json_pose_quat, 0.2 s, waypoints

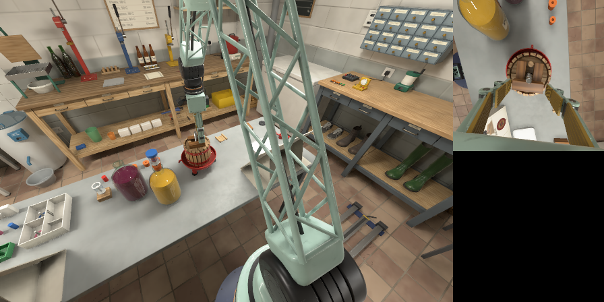R 756 -75 1016, 0 0 -100, 96 -27 0, 100. Camera 52 169 1588, 62 -36 -70, -50 -86 0
{"arm": {"position": [0.756, -0.075, 1.016], "rotation": [0.000, 0.796, 0.605, -0.001], "gripper": 0.100}}

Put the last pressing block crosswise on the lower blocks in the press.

{"arm": {"position": [0.764, -0.101, 1.038], "rotation": [0.000, 0.794, 0.608, 0.000]}}
